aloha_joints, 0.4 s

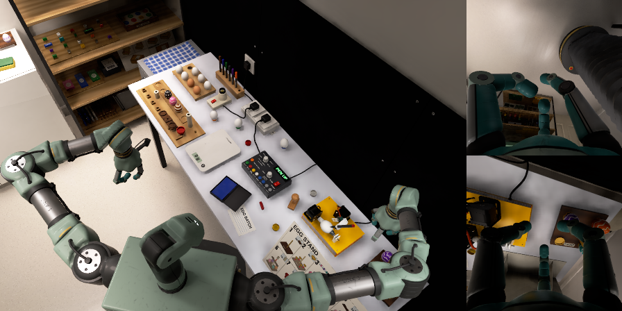R joints 88 74 -103 72 -113 90 -59, 440 -604 140, 0 0 -100, -87 -50 0, 49, tips 0 -32 146, 29 16 147, -28 16 147. L joints 103 61 -97 119 -118 110 -68, 419 300 267, 0 0 -100, -1 -100 0, 10, tips 0 0 147, 16 -10 109, -16 -10 108. Torso joints 392. Base. Camera -192 -189 1362, 57 12 -81, 19 -98 0
[1.791, 1.057, -1.693, 2.070, -2.064, 1.918, -1.190, 0.07, 0.000, 0.000, 0.147, 0.016, -0.010, 0.109, -0.016, -0.010, 0.108, 1.540, 1.293, -1.803, 1.255, -1.964, 1.569, -1.026, 0.35, 0.000, -0.032, 0.146, 0.029, 0.016, 0.147, -0.028, 0.016, 0.147, 0.392, 0.000, 0.000, 0.000]

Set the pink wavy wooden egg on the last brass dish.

[1.792, 1.059, -1.692, 2.073, -2.064, 1.919, -1.189, 0.07, 0.000, 0.000, 0.147, 0.016, -0.010, 0.108, -0.017, -0.010, 0.108, 1.640, 1.113, -1.791, 1.374, -2.036, 1.708, -0.785, 0.35, 0.000, -0.033, 0.146, 0.029, 0.016, 0.147, -0.028, 0.016, 0.146, 0.392, 0.000, 0.000, 0.000]
